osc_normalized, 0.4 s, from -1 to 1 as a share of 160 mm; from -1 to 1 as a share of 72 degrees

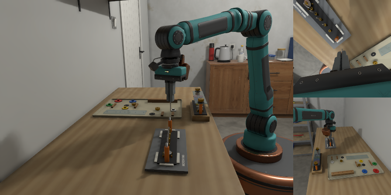R 700 324 939, 0 -1 -100, 74 -67 1, 3. Camera 871 1058 1160, -10 -96 -27, -99 12 -5

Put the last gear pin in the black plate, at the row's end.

[0.100, 0.354, -0.157, 0.000, 0.000, 0.000, 1.00]
